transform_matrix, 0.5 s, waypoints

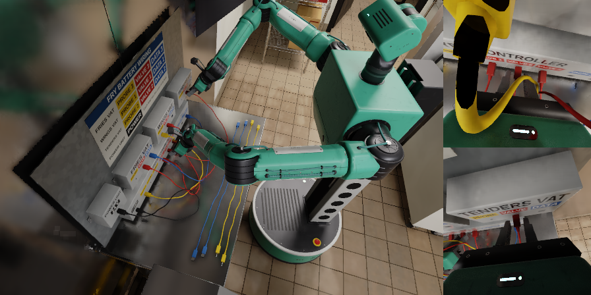R 683 -281 208, 59 -16 -79, -26 -97 -1, 28. L 750 -26 62, 58 -16 -80, -26 -96 0, 28. Base. Camera 558 693 1043, -3 -61 -79, -100 -2 5
right matrix: 0.762 -0.259 0.594 0.683 -0.208 -0.966 -0.155 -0.281 0.614 -0.005 -0.789 0.208; gripper: 0.028
left matrix: 0.770 -0.263 0.581 0.750 -0.209 -0.965 -0.160 -0.026 0.603 0.002 -0.798 0.062; gripper: 0.028
base: 0.000 0.000 0.000

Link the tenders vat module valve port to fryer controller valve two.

right matrix: 0.758 -0.279 0.589 0.632 -0.222 -0.960 -0.170 -0.268 0.613 -0.002 -0.790 0.223
left matrix: 0.771 -0.262 0.580 0.703 -0.208 -0.965 -0.160 -0.013 0.601 0.002 -0.799 0.098
